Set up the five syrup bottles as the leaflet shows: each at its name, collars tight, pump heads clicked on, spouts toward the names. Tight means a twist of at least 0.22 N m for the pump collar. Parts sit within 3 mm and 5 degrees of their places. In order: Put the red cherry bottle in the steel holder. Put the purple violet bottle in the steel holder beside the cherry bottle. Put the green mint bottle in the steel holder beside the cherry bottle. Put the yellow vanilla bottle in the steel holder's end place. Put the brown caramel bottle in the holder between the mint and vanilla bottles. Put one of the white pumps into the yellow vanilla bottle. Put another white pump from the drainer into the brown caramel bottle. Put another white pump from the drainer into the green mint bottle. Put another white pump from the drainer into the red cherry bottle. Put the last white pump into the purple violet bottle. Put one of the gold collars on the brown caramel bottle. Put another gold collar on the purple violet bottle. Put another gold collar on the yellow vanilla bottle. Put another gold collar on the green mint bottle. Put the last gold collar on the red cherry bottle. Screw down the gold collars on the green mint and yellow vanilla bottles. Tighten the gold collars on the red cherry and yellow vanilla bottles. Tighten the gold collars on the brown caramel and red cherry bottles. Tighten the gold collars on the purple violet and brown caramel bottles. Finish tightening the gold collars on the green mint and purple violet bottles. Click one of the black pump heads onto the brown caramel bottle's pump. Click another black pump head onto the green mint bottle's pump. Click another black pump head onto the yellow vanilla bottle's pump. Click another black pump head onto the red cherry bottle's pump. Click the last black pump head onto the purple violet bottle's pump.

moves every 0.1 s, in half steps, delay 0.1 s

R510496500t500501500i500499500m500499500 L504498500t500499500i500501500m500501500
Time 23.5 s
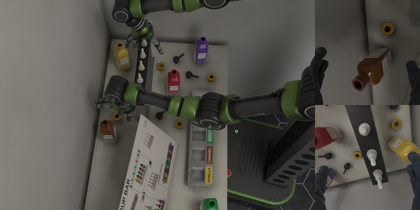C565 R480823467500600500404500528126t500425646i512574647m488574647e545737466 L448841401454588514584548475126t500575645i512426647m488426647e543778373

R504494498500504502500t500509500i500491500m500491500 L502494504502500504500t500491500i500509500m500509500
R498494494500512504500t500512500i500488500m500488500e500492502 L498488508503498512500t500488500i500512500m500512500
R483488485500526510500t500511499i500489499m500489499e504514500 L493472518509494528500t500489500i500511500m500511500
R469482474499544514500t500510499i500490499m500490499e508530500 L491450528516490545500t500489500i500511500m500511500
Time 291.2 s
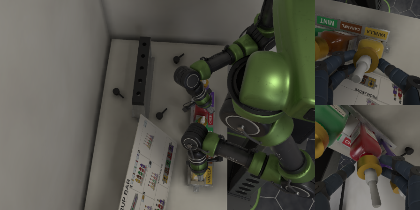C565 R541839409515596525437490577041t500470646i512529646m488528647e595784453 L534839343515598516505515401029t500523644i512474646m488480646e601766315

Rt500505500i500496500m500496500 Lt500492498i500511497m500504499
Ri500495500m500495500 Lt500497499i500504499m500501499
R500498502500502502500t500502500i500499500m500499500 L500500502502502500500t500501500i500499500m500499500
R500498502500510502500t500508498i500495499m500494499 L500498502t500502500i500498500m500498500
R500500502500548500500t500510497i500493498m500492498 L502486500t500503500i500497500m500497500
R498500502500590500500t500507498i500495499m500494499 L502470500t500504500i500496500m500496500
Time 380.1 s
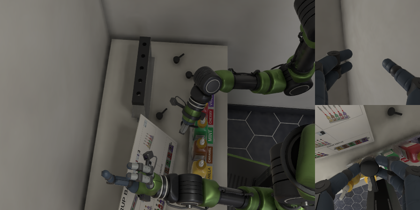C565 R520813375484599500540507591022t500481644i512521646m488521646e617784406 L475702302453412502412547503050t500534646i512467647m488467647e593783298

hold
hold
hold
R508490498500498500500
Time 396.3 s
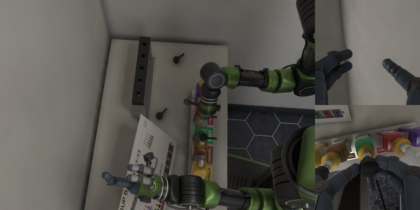C565 R539823387501600508517492598022t500481644i512520646m488519646e626783405 L475702301453412502412547503050t500534646i512467647m488467647e593783297

Ri500480492m500480492
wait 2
Rt500512496i500490497m500489497
Rt500501500i500499500m500499500
Rt500499500i500501500m500501500
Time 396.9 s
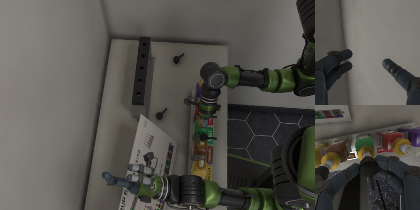C565 R539822387501600508517492598024t500480645i512521647m488520647e626783405 L475702301453412502412547503050t500534646i512467647m488467647e593783297

Rt500498500i500503500m500503500
Rt500497499i500503499m500503499
Rt500494500i500505500m500506500
Rm500506500
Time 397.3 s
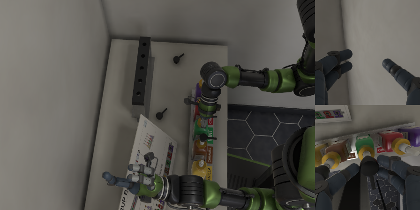C565 R539822387501600508517492598032t500476644i512525646m488524647e626783405 L475702301453412502412547503050t500534646i512467647m488467647e593783297

Rt500496501m500504500
hold
Rt500498501
R502494500t500499500
R502482500
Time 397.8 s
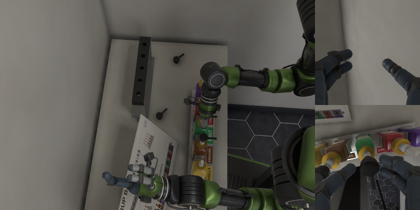C565 R539822387501600508517492598040t500471646i512527647m488528647e626783405 L475702301453412502412547503050t500534646i512467647m488467647e593783297

R496464502500502500500
R488446503502504498500
R472446509506506498500
R451466518512506499500
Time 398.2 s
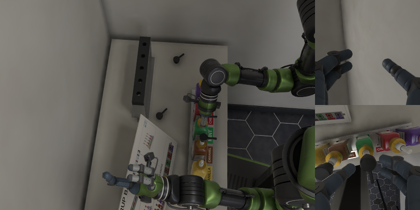C565 R537815387502600509519491598040t500471645i512527647m488528647e621784405 L475702301453412502412547503050t500534646i512467647m488467647e593783297

R435500527520502499500
R428538537528492499500
R432572543532478499500
R440596547534464503500
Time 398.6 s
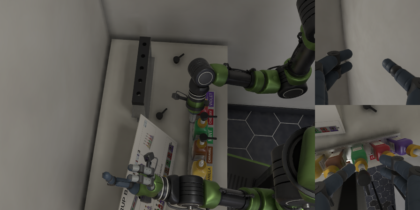C565 R526818393502597523516477596040t500471645i512527647m488528647e610785404 L474702301453412501412547503050t500534646i512467647m488467647e593783297

R446608548526452507500
R446612548514442511500
R444612546498436510500
R438610545482430507500
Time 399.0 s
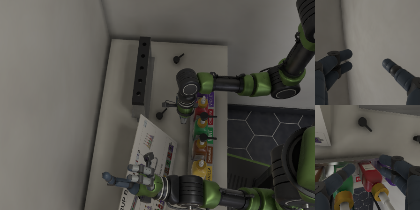C565 R516837402490594531488467594040t500471645i512527647m488528647e605785404 L475702301453412501412547503050t500534646i512467647m488467647e593783297

R432608543470430501500
R430608543462430494500
R430604539462438492500
R436596535468448491500
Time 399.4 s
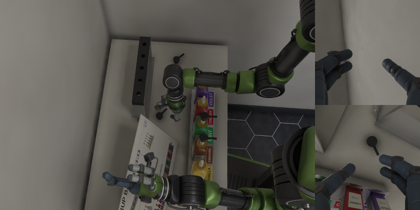C565 R503856408483598507451485586040t500471645i512527647m488528647e588784406 L475702301453412502412547503050t500534646i512467647m488467647e593783297

R451578528478464493500
R469558517488478495500
R486536509496488500500
hold
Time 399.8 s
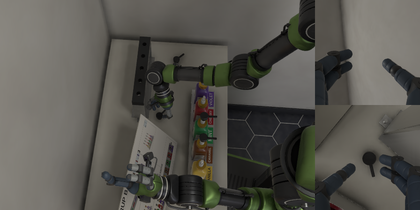C565 R496867412487599495437496577040t500471645i512527647m488528647e571778411 L474702302453412502412547503050t500534646i512467647m488467647e593783297

hold
hold
hold
hold
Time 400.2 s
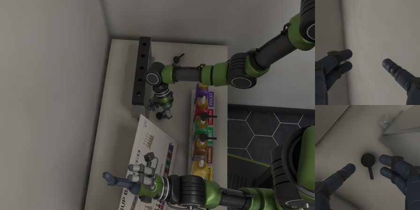C565 R496868412486599495436495577040t500471645i512527647m488528647e570778411 L475702301453412501412547503050t500534646i512467647m488467647e593783297

R502510500
R502522500500502500500
R502540500
R500552500
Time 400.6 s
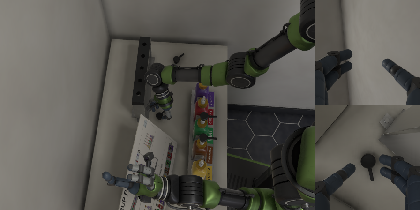C565 R496871412486599495437495577040t500471645i512527647m488528647e569777412 L475702301453412502412547503050t500534646i512467647m488467647e593783297

R500552500
R502542500
hold
R502508500
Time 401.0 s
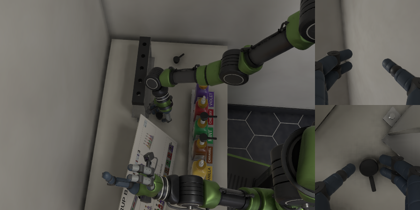C565 R496879412486599495437495577040t500471645i512527647m488528647e562774413 L474702301453412502412547503050t500534646i512467647m488467647e593783297

hold
hold
hold
hold
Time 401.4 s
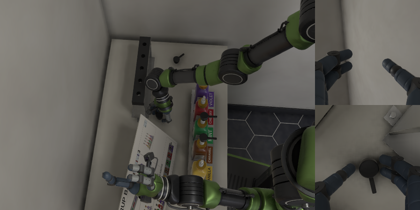C565 R496879412486599495437495577040t500471645i512527647m488528647e562774413 L475702301453412502412547503050t500534646i512467647m488467647e593783297

Rt500504500i500495500m500495500
hold
Rt500504500i500495500m500495500
Rt500504500i500495500m500495500
Rt500504500i500495500m500495500
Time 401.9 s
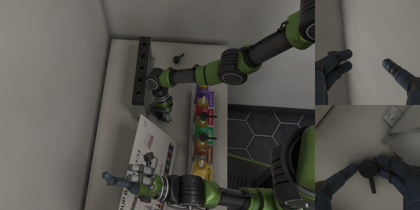C565 R496879412486599495437495577029t500476645i512522647m488523647e562774413 L475702301453412502412547503050t500534646i512467647m488467647e593783297

Rt500504500i500495500m500495500
Rt500499500i500495500m500499500
Rt500505499i500496499m500496499
Rt500515494i500489496m500489496
Rt500520492i500487495m500486495
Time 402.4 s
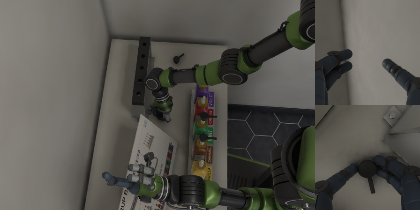C565 R496879412486599495437495577025t500477645i512518647m488520647e562774413 L475702301453412502412547503050t500534646i512467647m488467647e593783297

R502492500i500487495m500486495
R502480500i500486495m500485495
R506456496t500517494
R512428491500502500500
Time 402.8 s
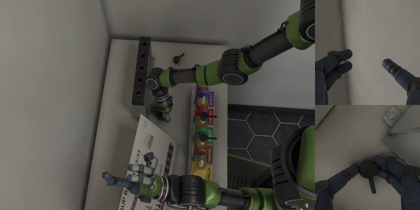C565 R496878412486599495437495577022t500480644i512518647m488520646e565776413 L474702301453412502412547503050t500534646i512467647m488467647e593783297

R523404481500504502500
R535390470502510508500t500519493i500484494m500483494
R548388456501516514500t500522491i500482492m500481493
R554388444499520520500t500524489i500480491m500479491
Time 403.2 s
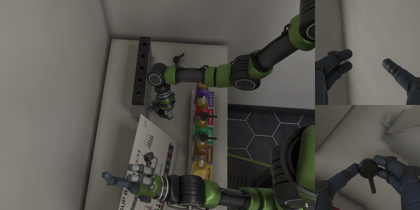C565 R499862409484599496440493579022t500480644i512518647m488520646e582782408 L475702301453412502412547503050t500534646i512467647m488467647e593783297

R553392430495520518500
R542398414490520510500m500479492
R526408399488522497500
R511418388489526483500
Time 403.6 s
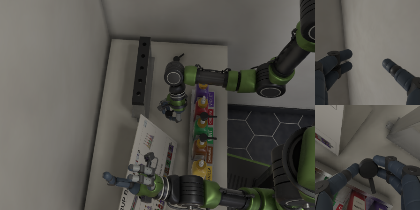C565 R507844397475597496450490586021t500480644i512517646m488519646e599785404 L475702301453412501412547503050t500534646i512467647m488467647e593783297

R501426380491532478500
R497432376495538480500
R506434374499546486500
R519434375500552494500
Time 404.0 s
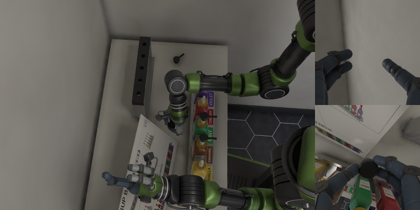C565 R507832377485599497467498594021t500480644i512517646m488519646e596785403 L474702301453412501412547503050t500534646i512467647m488467647e593783297

R541434382502554498500
R561436391502552500500
R580440403502546502500
R598446416502542500500
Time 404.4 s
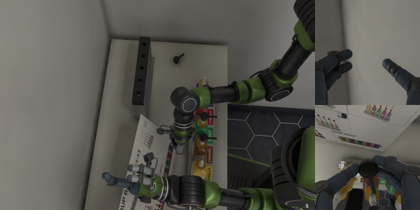C565 R514821358487599503497496600021t500480644i512517646m488519646e601785402 L475702301453412501412547503050t500534646i512467647m488467647e593783297

R601456428502534500500
R597470440500526500500
R578488455500516500500
R553506470500510500500
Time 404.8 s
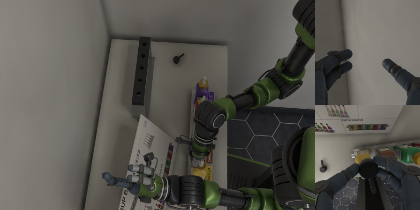C565 R530815346487599507516495599021t500480644i512517646m488519646e608785406 L475702301453412501412547503050t500534646i512467647m488467647e593783297

R529514485500506500500
R512512495
hold
R502500500498500500500
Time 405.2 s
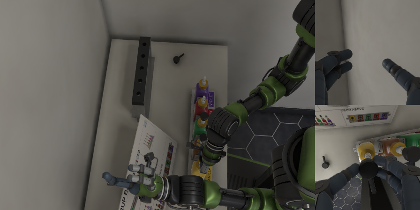C565 R535816343487599508520494598021t500480644i512517646m488519646e610785408 L475702301453412501412547503050t500534646i512467647m488467647e593783297

hold
hold
R502504502502502498500
R500508504504504494500
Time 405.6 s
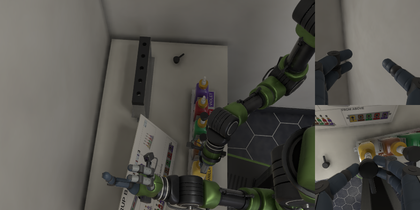C565 R535816343487599507520495598021t500480644i512517646m488519646e610785408 L475702301453412501412547503050t500534646i512467647m488467647e593783297

R500516504
R500520502
R502522502
R502522500
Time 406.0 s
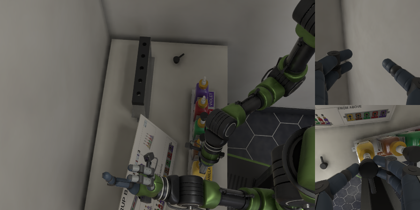C565 R535819343490599510521493597021t500480644i512517646m488519646e609785407 L475702301453412501412547503050t500534646i512467647m488467647e593783297

R504522500
R504524500t500523490m500478491
R504524500
R502524502
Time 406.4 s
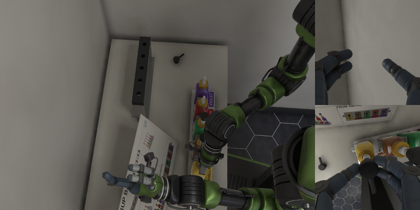C565 R535822343490599509521493597021t500480644i512518646m488520646e610785408 L475702301453412502412547503050t500534646i512467647m488467647e593783297

R502522502
hold
R504508502
R504502502
R502496502
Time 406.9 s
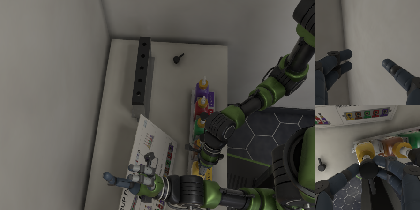C565 R535823343490599509521493597021t500480644i512518646m488519646e610785408 L475702301453412501412547503050t500534646i512467647m488467647e593783297

R502492500
R502492500
hold
hold
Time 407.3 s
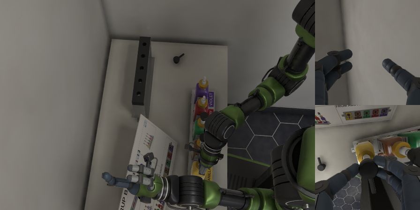C565 R535823343490599510521493597022t500480644i512517646m488519646e610785408 L474702301453412501412547503050t500534646i512467647m488467647e593783297

Rt500518493i500485494m500484494
Rt500506498i500495498m500494498
Rt500499500i500501500m500501500
Rt500498500i500502500m500502500
Rt500498500i500503500m500503500
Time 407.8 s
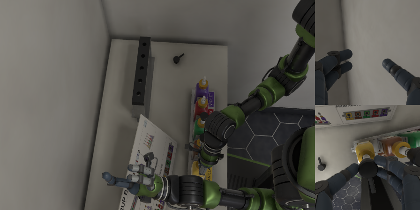C565 R535822343490599509521493597026t500477645i512520646m488521647e610785408 L475702301453412501412547503050t500534646i512467647m488467647e593783297

Rt500497500i500504500m500504500
Rt500494500i500508500m500506500
Rt500496501i500508500
Rt500497501i500505500m500503500
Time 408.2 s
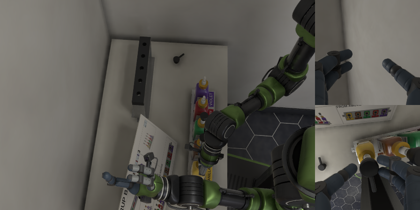C565 R535822343490599509521493597037t500472645i512527646m488527647e610785408 L475702301453412501412547503050t500534646i512467647m488467647e593783297

Ri500501500
R502498500
R502488502
R502474500
R502452494498498500500
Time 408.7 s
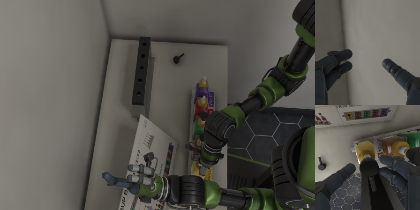C565 R535820343490599509521493597040t500471645i512528646m488528647e610785407 L475702301453412501412547503050t500534646i512467647m488467647e593783297

R505438482494494500500
R508440460486488501500
R509458436478482501500
R512488412468474501500
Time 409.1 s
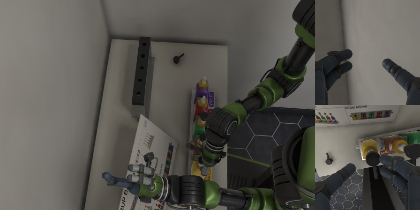C565 R535811338489599502516499599040t500471645i512528646m488528647e607785405 L475702301453412501412547503050t500534646i512467647m488467647e593783297

R513516394458470500500
R515542389452470498500
R515562391452474496500
R514578399460480494500
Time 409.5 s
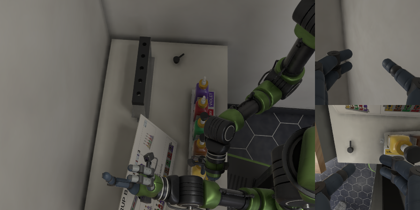C565 R537816319492597477499523597040t500471645i512528646m488528647e605785404 L475702301453412501412547503050t500534646i512467647m488467647e593783297

R512590406472486495500
R512600414490492496500
R513606421508498496500
R513610425526502495500
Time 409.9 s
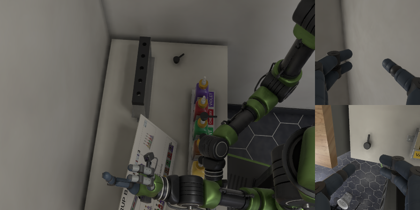C565 R539832304497595468494532595040t500471645i512528646m488528647e601785400 L475702301453412501412547503050t500534646i512467647m488467647e593783297

R513614427538506496500
R511614428546506496500
R509614432546506498500
R509608442538506498500
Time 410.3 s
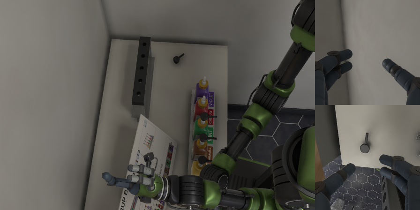C565 R541852292499600492498508600040t500471645i512528646m488528647e590782383 L475702301453412501412547503050t500534646i512467647m488467647e593783297

R506598456528504499500
R505576476516504499500
R504554490508502500500
R504530500
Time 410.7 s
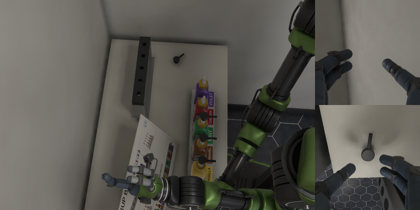C565 R541866286500600505500495600040t500471645i512528646m488528647e583776369 L474702301453412501412547503050t500534646i512467647m488467647e593783297

hold
hold
hold
hold
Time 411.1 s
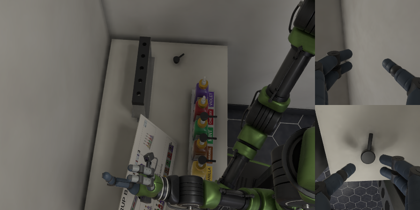C565 R542868286500600505500495600040t500471645i512528646m488528647e583775368 L475702301453412501412547503050t500534646i512467647m488467647e593783297

hold
hold
R502498502
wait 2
R502508504
R502520504
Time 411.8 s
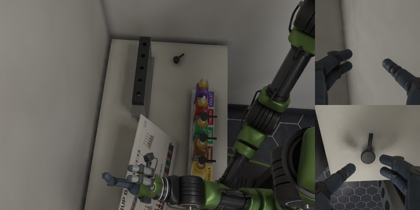C565 R542868287500600505500495600040t500471645i512528646m488528647e583775368 L475702301453412501412547503050t500534646i512467647m488467647e593783297

R502540502
R502554502
R502554502
R502540502
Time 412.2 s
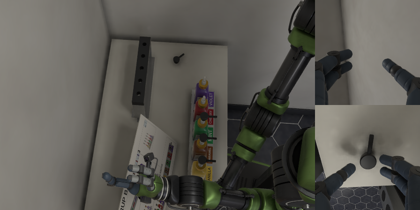C565 R542876287500600505500495600040t500471645i512528646m488528647e579772363 L475702301453412501412547503050t500534646i512467647m488467647e593783297

R502522502
hold
hold
R502500502
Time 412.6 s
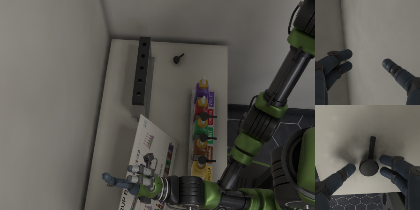C565 R541879287500600505500495600040t500471645i512528646m488528647e578770360 L474702301453412501412547503050t500534646i512467647m488467647e593783297

hold
hold
hold
Rt500505500i500495500m500495500
hold
